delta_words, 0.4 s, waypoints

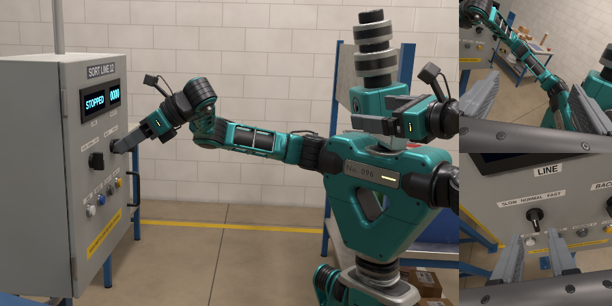R -231 245 1022, -82 57 6, 7 0 100, 34. L 286 135 887, -58 7 81, 77 -29 57, 94. Camera 1527, 1 25 97, 100 -3 0

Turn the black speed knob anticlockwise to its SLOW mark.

R left 45 down 35 away 3 tipaway 0 L right 0
